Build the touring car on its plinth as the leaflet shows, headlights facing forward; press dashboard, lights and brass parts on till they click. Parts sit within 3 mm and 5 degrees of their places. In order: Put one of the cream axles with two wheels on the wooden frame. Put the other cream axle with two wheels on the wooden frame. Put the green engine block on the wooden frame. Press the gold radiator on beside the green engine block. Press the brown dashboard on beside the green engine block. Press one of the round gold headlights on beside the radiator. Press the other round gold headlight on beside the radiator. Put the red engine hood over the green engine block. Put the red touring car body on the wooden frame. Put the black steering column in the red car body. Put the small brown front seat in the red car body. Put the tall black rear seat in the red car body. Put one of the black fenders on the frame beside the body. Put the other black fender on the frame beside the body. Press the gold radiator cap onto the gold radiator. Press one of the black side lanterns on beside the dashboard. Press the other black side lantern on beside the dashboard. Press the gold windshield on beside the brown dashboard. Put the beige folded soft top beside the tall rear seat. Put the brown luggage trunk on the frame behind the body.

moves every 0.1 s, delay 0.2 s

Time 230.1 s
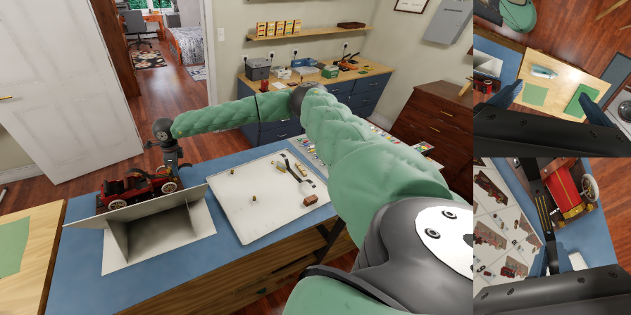C542 R434659402501600499481501598019e557572395 L309535221501600499417500445110e357506106 E466541

R472519488501488501500e461513495
R486530494501494501500e475521494
R496535498500498501500e483521494
R503534499
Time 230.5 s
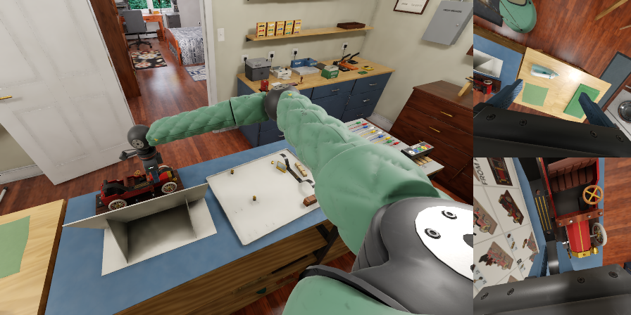C542 R417663396501600500457500590019e539574395 L310535221501600500417500445110e358506107 E466541

R502521500
R502511499
R501503499
hold
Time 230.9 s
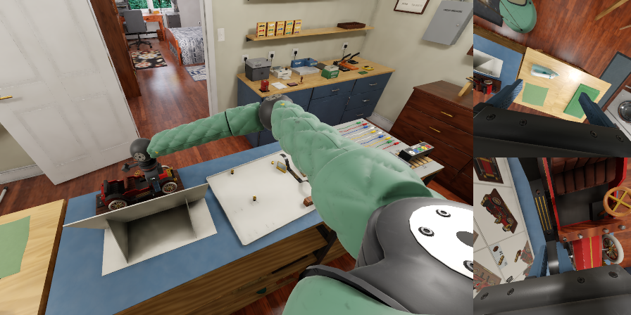C542 R415677395500600500456500590019e536581393 L310535222500600499417500445110e357506106 E466541

hold
hold
hold
R502498501
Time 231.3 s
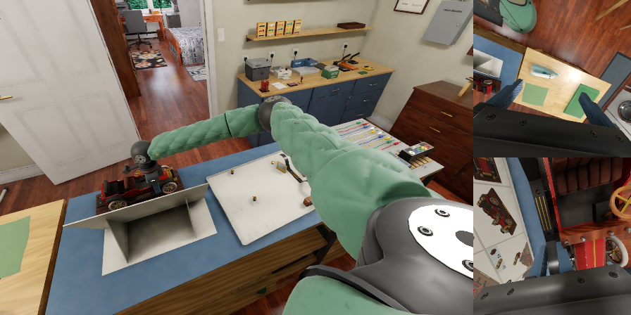C542 R415678395500600500456500590019e536582393 L310535221500600500417500445110e357506107 E466541

hold
R502498500
hold
hold
hold
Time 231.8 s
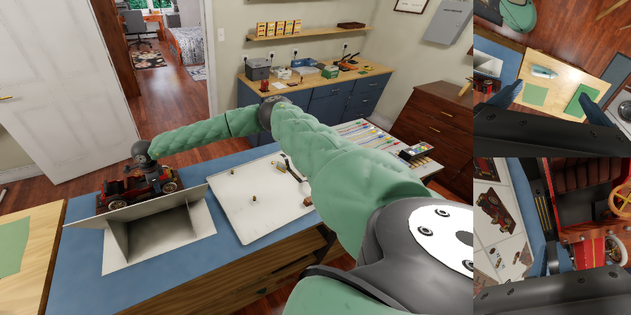C542 R415678396500600500456500590019e536582393 L310535221500600500417500445110e357506106 E466541

R501499501
R501500503
R501501503
R501502501
R501503500
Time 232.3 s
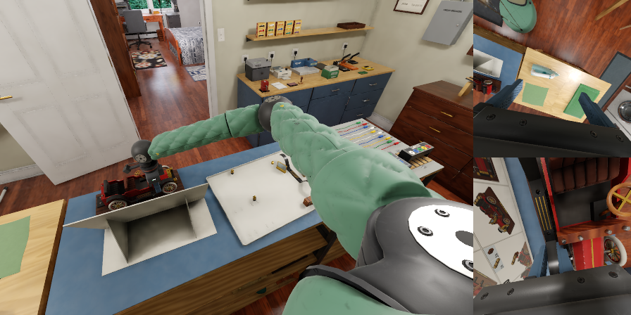C542 R415678397500600500456500590019e536582393 L310535221500600500417500445110e357506107 E466541

R501503499
R502503499
R502503500
R502504500
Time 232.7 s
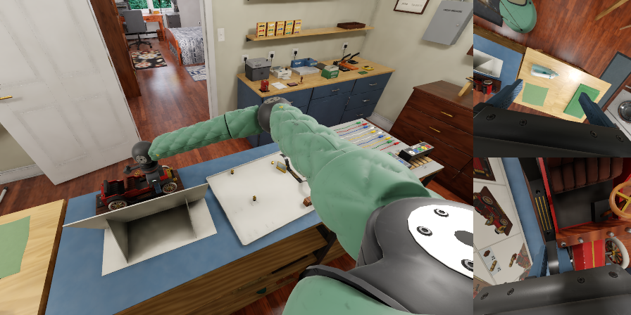C542 R415680397500600500456500590019e535583393 L310535221500600500417500445110e357506106 E466541

R501504499
R501503499
hold
hold
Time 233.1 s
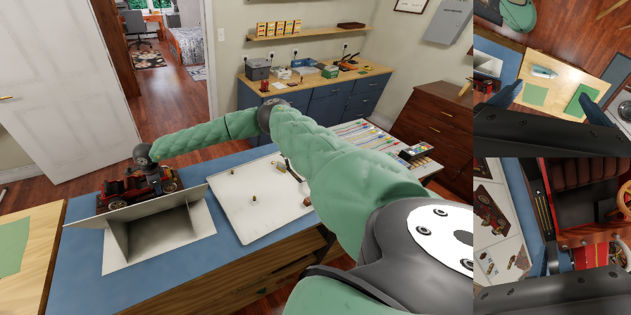C542 R415682397500600500456500590019e535584392 L310535221500600500417500445110e357506106 E466541

R501499500500500500510
R501499500500500500507
hold
hold
hold
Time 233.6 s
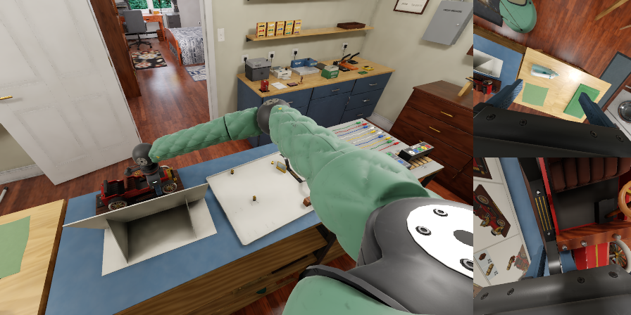C542 R415682397500600500456500590026e535584392 L309535222500600500417500445110e357506107 E466541

hold
R502486500
R502474500
R502463500
R504460499500499500500
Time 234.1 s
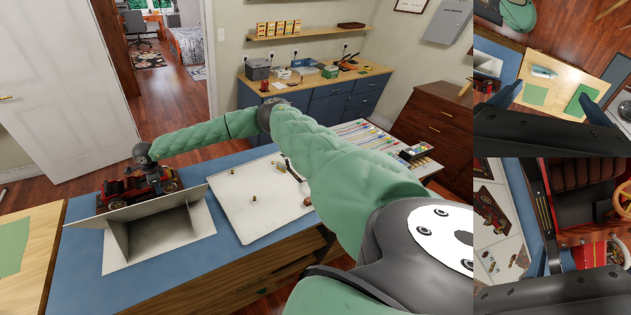C542 R415679397500600500456500590026e535583392 L310535221500600500417500445110e357506106 E466541

R515465504500495500500
R531477509500491500500
R549490516499487500500
R561499520499483500504e547492502
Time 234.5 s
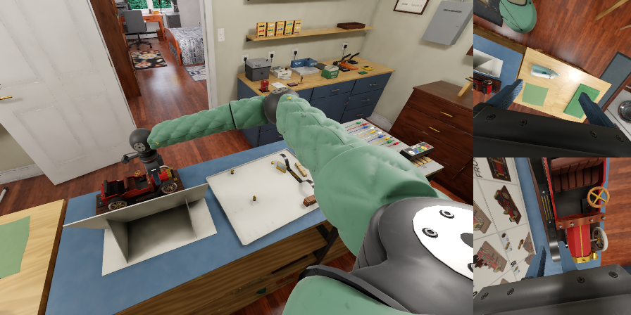C542 R419665398500600500451500587026e540576395 L310535221501600500417500445110e358506107 E466541

R568503522500481500500
R567503521500481500500
R566504520500482500500
R564504520500482500500
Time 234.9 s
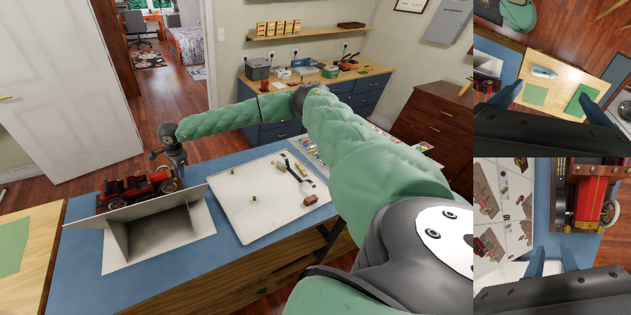C542 R444664406500600500431500573030e562571395 L310534222500600500417500445110e357506106 E466541

R567504521500481500500e549494490
R566504521500481499500e545492489
R567504521500481499500
R565505520500481500500
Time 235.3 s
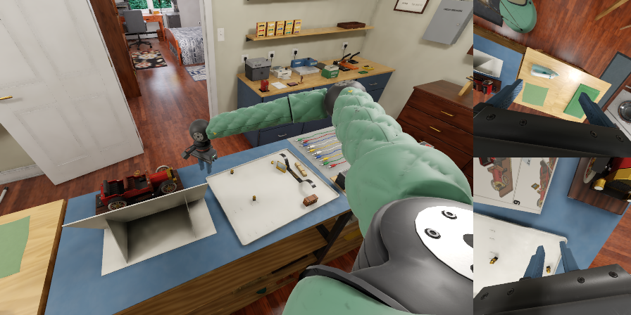C542 R471666414500600500414500552030e585569391 L309535221500600500417500445110e356507106 E466541

R567505521500481500500
R567504522500481500500
R565504521500482500500e535495483
R566504521500482500500e534493482
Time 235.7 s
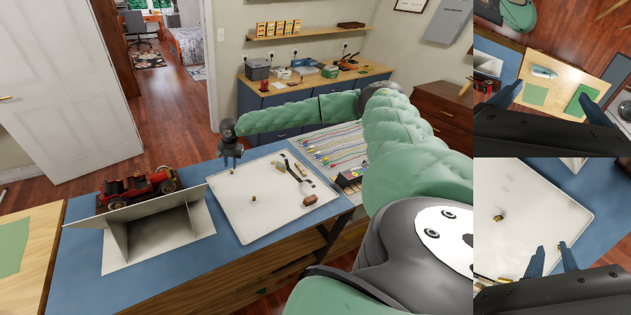C542 R498669423500600500404500526030e606567384 L309535221500600500417500445110e356507107 E466541

R564504520500481500500e531495482
R566504520500481500500e530497481
R566505521500481499500e527496482
R567504521500481500500
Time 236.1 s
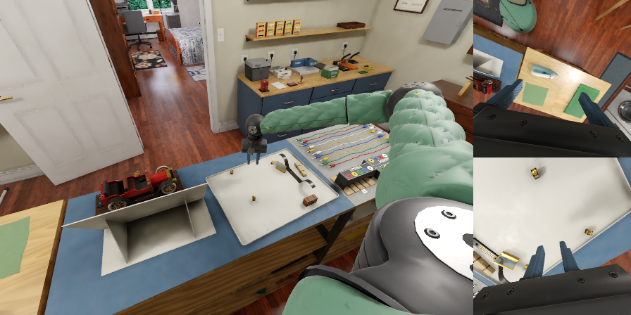C542 R525671432500600500400500499030e623564375 L308535222500600500417500445110e355507107 E466541

R564504521500481500500
R563505520500482500500
R553508516501485500500
R545510513501487499500
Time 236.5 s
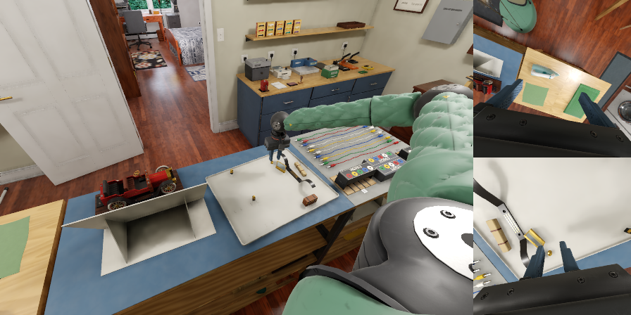C542 R552673441500600500404500472030e635562365 L308534222500600500417500445110e355507107 E466541

R530511509500491499500
R517512505500495500500
R507508502
hold
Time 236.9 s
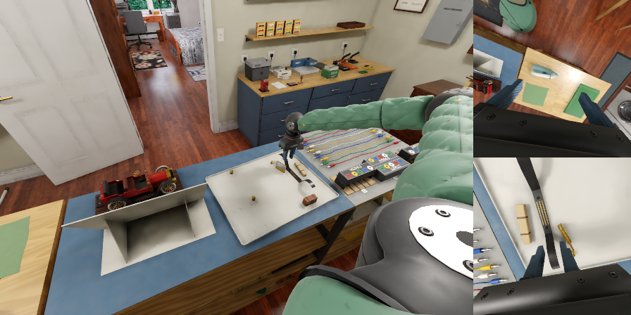C542 R568678446500600500410500457030e640562361 L308534222500600499417500445110e354507107 E466541

hold
hold
hold
hold
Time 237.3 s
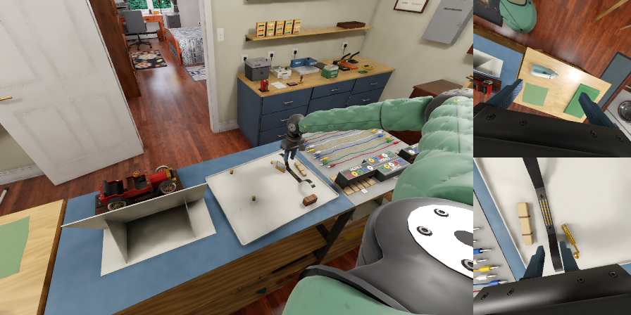C542 R570680447500600500410500456030e640563361 L308534222500600499417500445110e355507107 E466541

R499498498500499500500
R498499498
hold
hold
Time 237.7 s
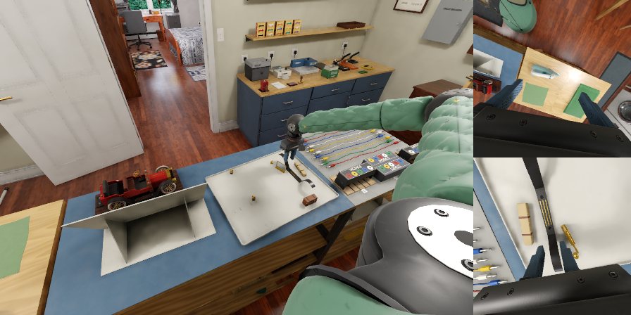C542 R569680446500600500410500455030e640563361 L308534222500600499417500445110e355507107 E466541

hold
R501507499
R501516500500501500500e489504509
R501525500e486506511
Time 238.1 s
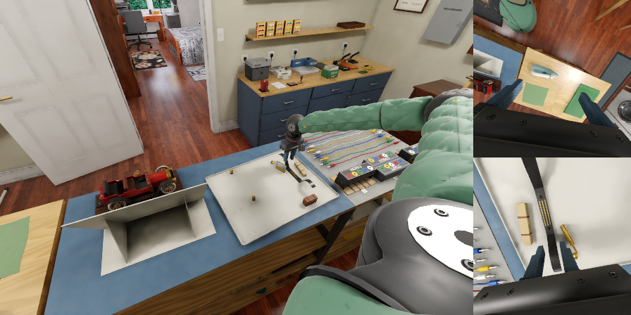C542 R569680446500600500410500455030e640563361 L308534222500600499417500445110e355507107 E466541

R501526500
R500521499
R500512498
R501504498
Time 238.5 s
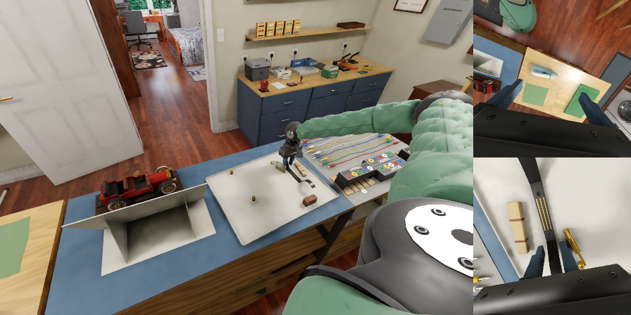C542 R569691447500600500410500456030e636566364 L308535222500600499417500445110e355507107 E466541

hold
hold
R500498499500500500479
hold
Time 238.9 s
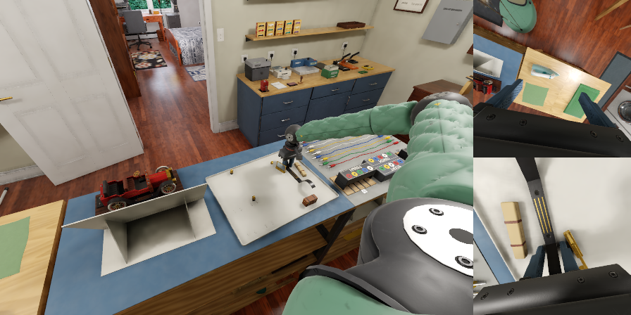C542 R570693446500600500410500456030e635567365 L308535222500600499417500445110e355507107 E466541

hold
hold
hold
hold
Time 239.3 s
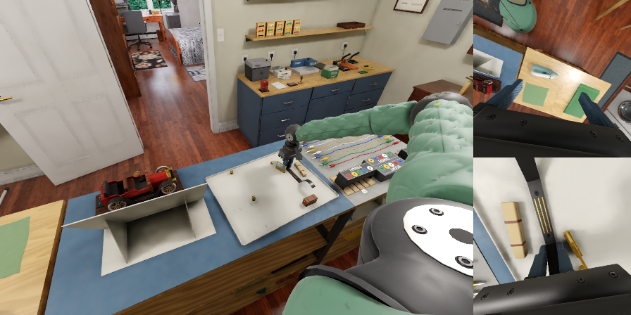C542 R569693447500600500410500456019e635567365 L308535222500600499417500445110e355507107 E466541

R501487499
R500474499
R498461499
R493457497500502500500
R478462496500506500500
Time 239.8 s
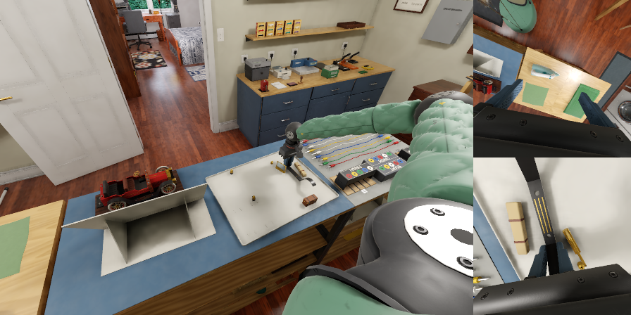C542 R570688446500600500410500456019e637565363 L308535222500600499417500445110e355507107 E466541

R461473494500510500500
R444482493500514499500e475501521
R436487492500517499500e469501525
R431489490500518500500e463503528
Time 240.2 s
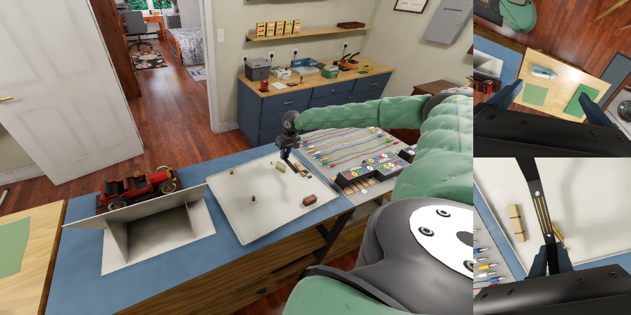C542 R560674446500600500407500464019e638563363 L308534222500600500417500445110e354507108 E466541

R433490489500518501500e463505526
R434489489500517501500e460505526
R435490489500517500500e457505526
R434489489500518500500e452504527
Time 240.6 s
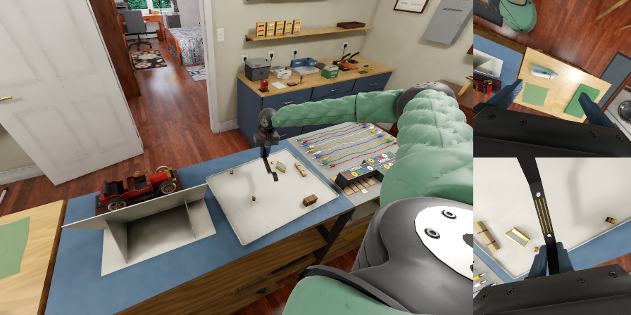C542 R533670442500600500401500489019e626563372 L308535222500600499417500445110e355507107 E466541

R434490490500518500500e451504525
R433490491500518501500e448504524
R433490491500518501500
R435490490500517500500
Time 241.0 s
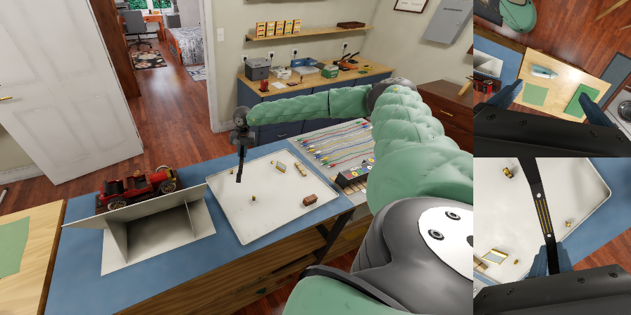C542 R505665438501600500401501514019e609564383 L308534222500600499417500445110e355507107 E466541

R434490489500517500500
R436490490500518501500
R436490490500518501500e441504513
R434489491500518501500e435502512
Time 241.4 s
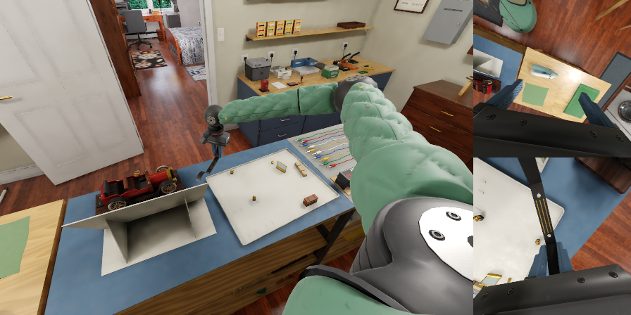C542 R476662434501600500408501539019e588565390 L309535221500600499417500445110e356507106 E466541

R434489491501517500500
R436491491501517500500
R433490490500518501500
R434491490500518501500
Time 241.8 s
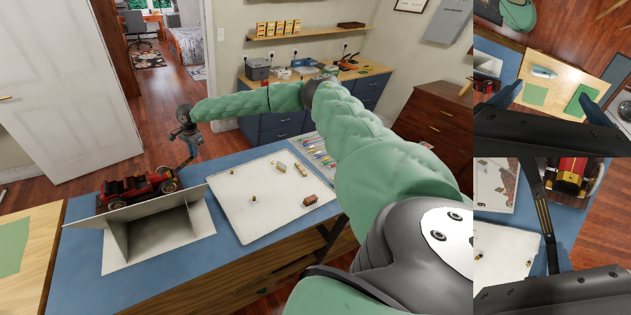C542 R449658431501600500421501562019e565566395 L309535221500600499417500445110e357507106 E466541

R435492490500518500500
R441498491500516500500
R448507492501514501500
R460521494501511501500
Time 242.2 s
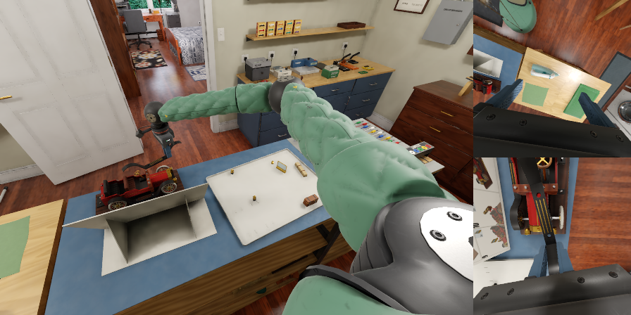C542 R420655427501600499440501580019e539568395 L309535221500600499417500445110e357506106 E466541

R473533496501508501500e454521488
R488541499
R497543499
R502534500
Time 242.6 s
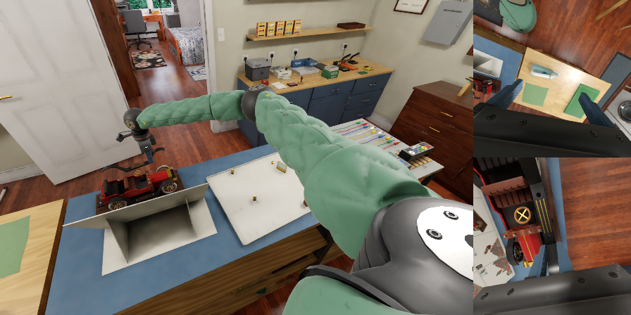C542 R402663425501600500455501589019e521573392 L310535221500600500417500445110e358506106 E466541

R503523500
R502510500500500500500
hold
hold
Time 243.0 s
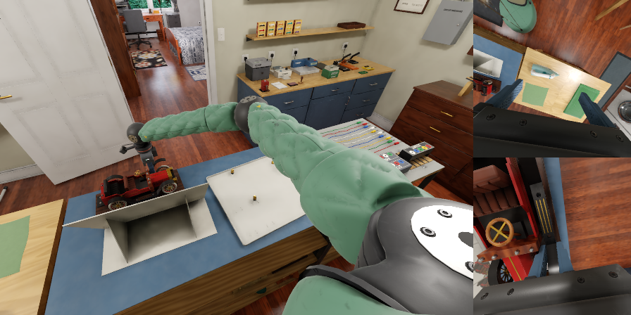C542 R401678424500600500456500590019e517581389 L310534221500600499417500445110e358506106 E466541

hold
hold
hold
R503499500
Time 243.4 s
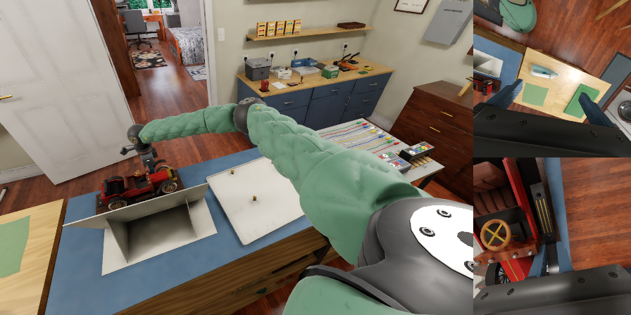C542 R401679425500600500456500590019e516582389 L310534221500600500417500445110e358506106 E466541

R504499500
hold
hold
hold
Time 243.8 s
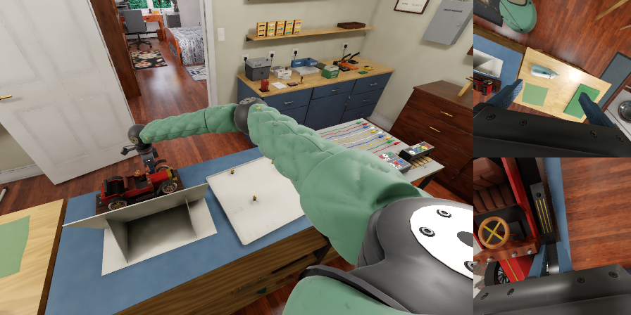C542 R401679425500600500456500590019e516582389 L310534221500600500417500445110e358506106 E466541

hold
R502499497499500501500
R502501496
R502502497500500501500
R502503499
R502504500
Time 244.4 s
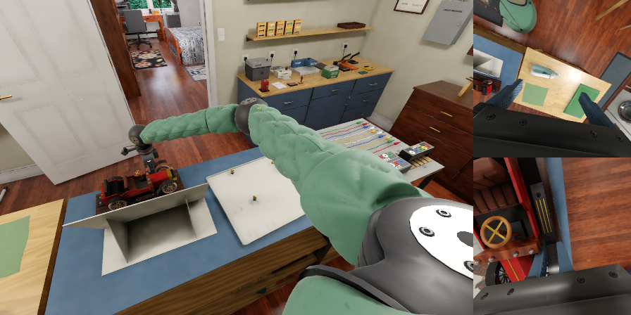C542 R401680424499600499456501590019e517582389 L310534221500600500417500445110e358506106 E466541

R503504500
R502503500
R502503500
R503503500
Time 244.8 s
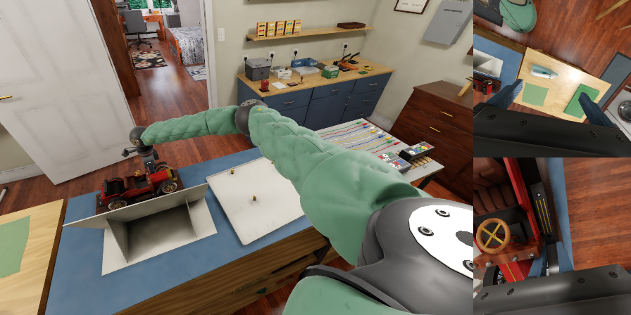C542 R401682424499600499456500590019e517583389 L310534221500600500417500445110e358506106 E466541

R503504500
hold
hold
hold
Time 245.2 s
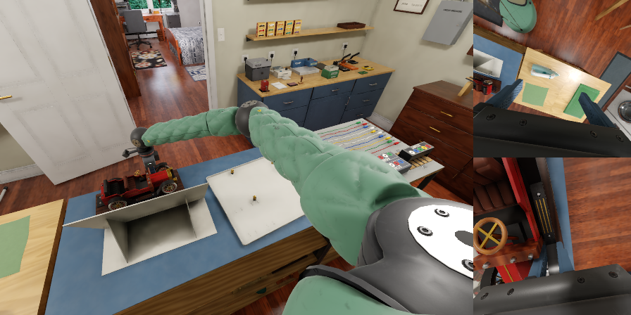C542 R401683424497600499456500590019e517584389 L310534221500600500417500445110e357506107 E466541

R502501500501500498510
R502500500501500498506
hold
hold
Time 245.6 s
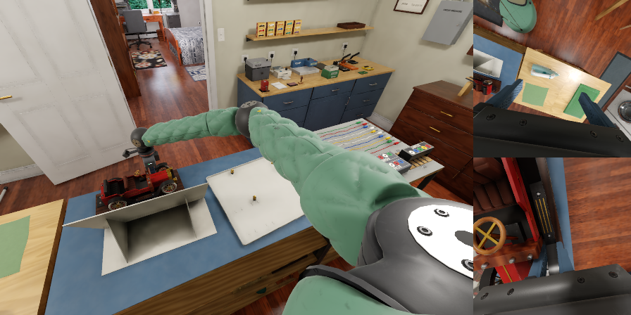C542 R401683424498600499456500590028e517584389 L310534222500600500417500445110e357506107 E466541

hold
hold
hold
hold
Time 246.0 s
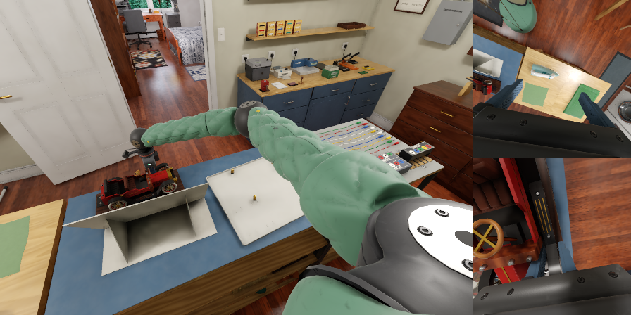C542 R401683424499600499456500590025e517584388 L310534221500600500417500445110e358506106 E466541

hold
R502486500
R502473500
R501460500
R504456499
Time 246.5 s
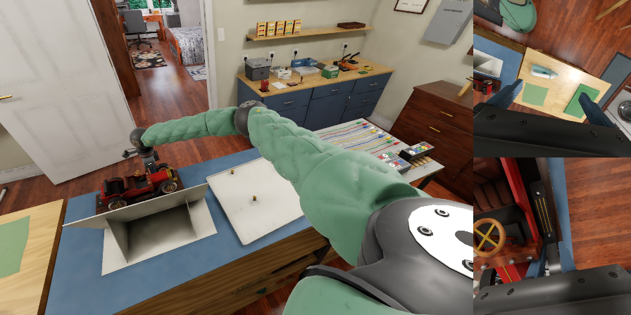C542 R401682424499600499456500590025e517583389 L310534221500600500417500445110e358506106 E466541

R514461502
R527472505
R545486510
R560493513500500500503
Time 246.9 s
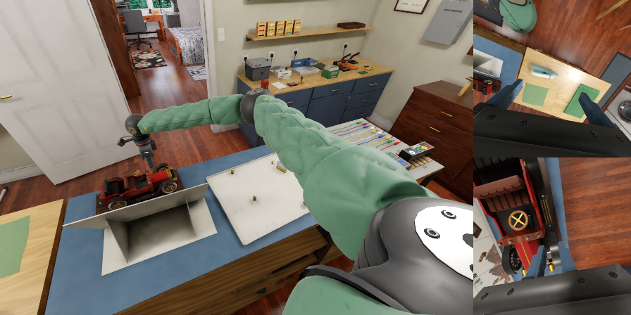C542 R403665424499600500456500590025e523574392 L310534221501600500417500445110e358506106 E466541

R568501514
R570504514e552497503
R569506514
R567505514
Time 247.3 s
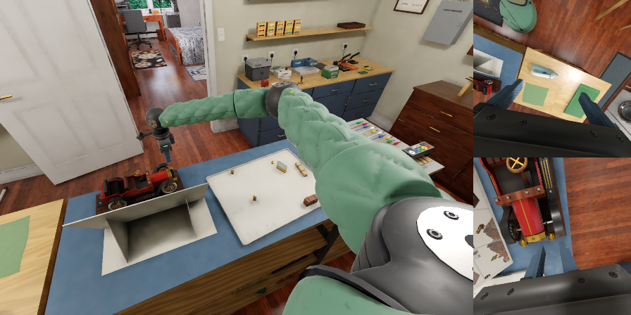C542 R426662429499600500456499590028e545571395 L310534221500600500417500445110e358506106 E466541

R567506513499499499500
R567506514
R568506514
R569506515500500500500e544497491
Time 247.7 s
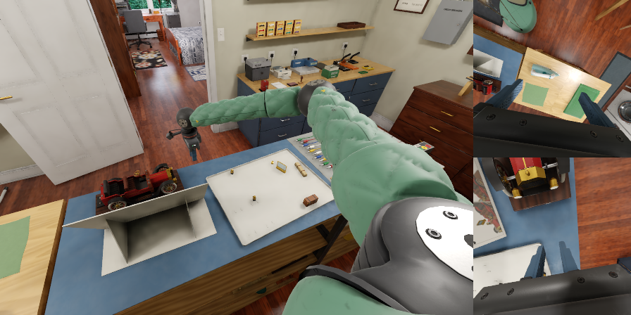C542 R454665435499600500455500589028e568570394 L309535221500600500417500445110e357507106 E466541

R568505514
R567505514
R567506514
R567506514
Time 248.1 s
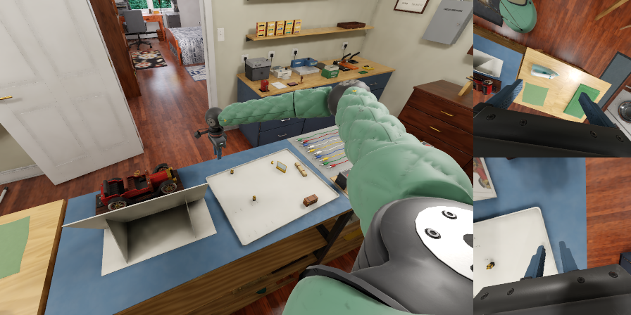C542 R482668441499600500455500589028e590568389 L309535221500600500417500445110e356507106 E466541

R569506514e534497486
R568506514e531496486
R567505515501499499500e531497484
R568507514e527499485
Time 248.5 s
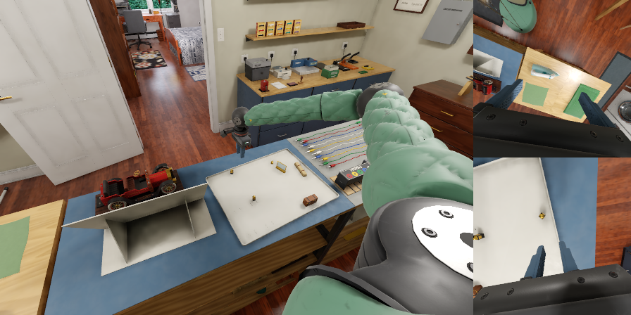C542 R510671447499600499455500589028e609567382 L309534221500600500417500445110e356507106 E466541

R565508513
R557510511
R542517508
R529522506
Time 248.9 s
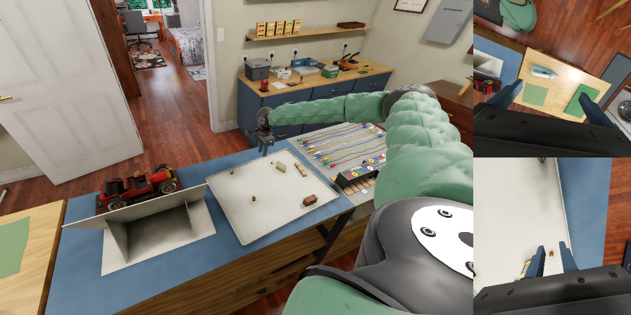C542 R538675453500600500454500589028e623566374 L308535221500600500417500445110e355507107 E466541

R513522503
R505520500
R499511498
hold
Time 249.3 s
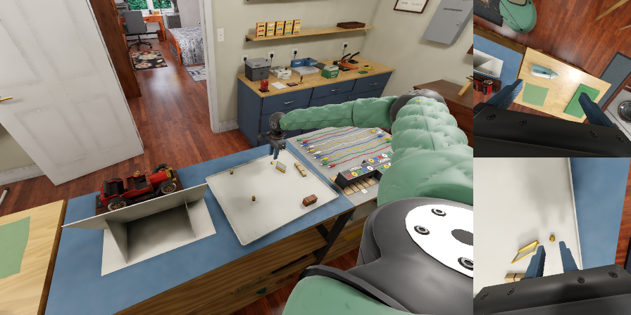C542 R551684456500600500454500589028e625569372 L308535222500600499417500445110e355507107 E466541

hold
hold
hold
hold
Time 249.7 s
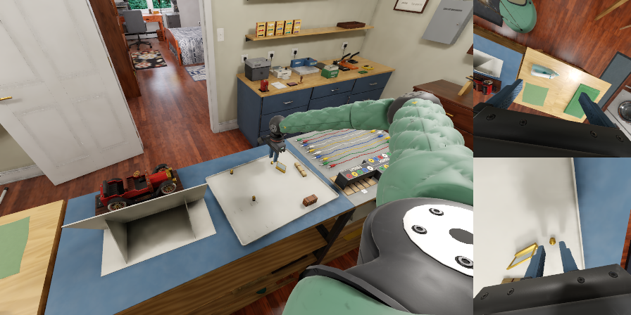C542 R551687455500600500454500589028e625570372 L308535221500600499417500445110e355507106 E466541

R499499500
R498499500
hold
hold
